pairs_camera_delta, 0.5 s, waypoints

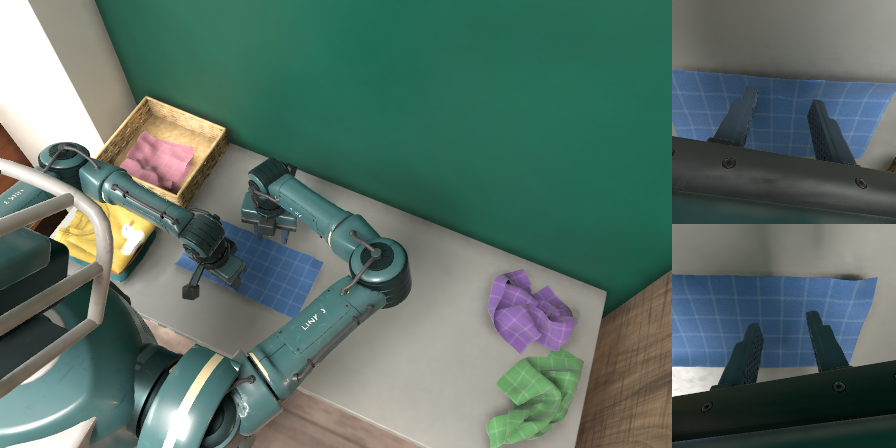R -136 25 1174, -7 52 85, 98 18 -2, 43. L -230 110 1145, 1 43 90, -82 -51 25, 49. Base. Camera 1911, 5 -48 -88

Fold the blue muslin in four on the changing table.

R: position x=-24 y=-21 z=+19 rotation rx=-1.6 ry=+7.1 rz=+10.1 | L: position x=+20 y=+10 z=+10 rotation rx=+0.5 ry=-6.0 rz=-10.5 | base forward=+0 left=+0 turn_left=+0.0
